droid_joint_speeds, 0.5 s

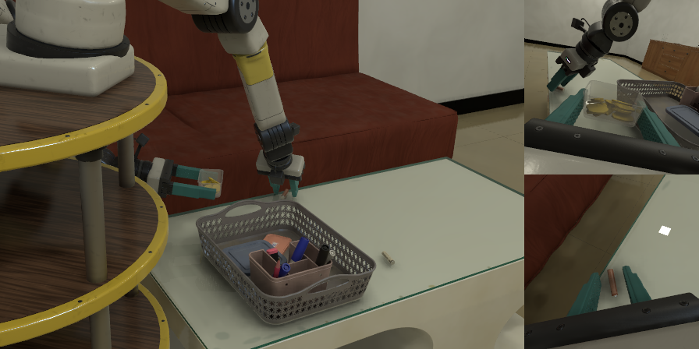R joints 18 102 -15 51 137 17 37, 753 -347 17, 59 -4 -81, -7 -100 0, 38. L joints 15 118 24 62 77 53 0, 548 -207 99, 25 -96 -14, -97 -25 0, 80. Camera -765 -607 741, 89 19 -41, 23 -97 5

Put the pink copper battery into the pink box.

[-0.01, 0.00, -0.01, 0.02, 0.02, 0.01, -0.01, 1.00, 0.00, 0.00, 0.00, 0.00, 0.00, 0.00, 0.00, 0.43]
